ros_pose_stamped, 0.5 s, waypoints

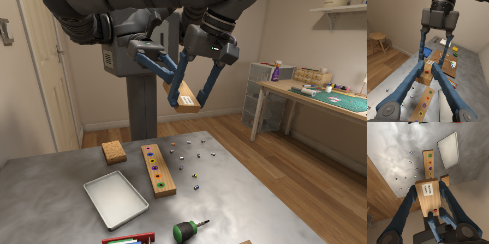R 555 -158 265, -36 -8 -93, -22 -96 17, 59. L 487 -149 307, 93 6 -36, 9 -99 7, 19. Camera 913 -455 413, -71 57 -41, 61 79 4
right_pose: {position: {x: 0.5552, y: -0.1583, z: 0.2647}, orientation: {x: 0.975, y: -0.123, z: -0.174, w: 0.065}}
right_gripper: {position: 0.0587}
left_pose: {position: {x: 0.4865, y: -0.1494, z: 0.3073}, orientation: {x: 0.824, y: 0.058, z: 0.564, w: 0.003}}
left_gripper: {position: 0.0195}

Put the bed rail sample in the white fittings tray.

right_pose: {position: {x: 0.5551, y: -0.1780, z: 0.2468}, orientation: {x: 0.975, y: -0.123, z: -0.175, w: 0.065}}
right_gripper: {position: 0.0477}
left_pose: {position: {x: 0.4506, y: -0.1427, z: 0.3643}, orientation: {x: 0.824, y: 0.058, z: 0.563, w: 0.003}}
